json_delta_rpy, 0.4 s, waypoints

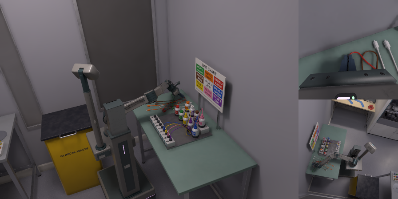R 139 -775 25, -26 -65 -71, -93 38 -1, 3. Base. Camera -1606 340 1295, 78 -34 -53, -44 -89 -9

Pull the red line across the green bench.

{"arm": {"position": {"x": -2.9, "y": 17.7, "z": 161.6}, "rotation": {"roll": -5.7, "pitch": -0.2, "yaw": 0.1}, "grip": 0.00}}
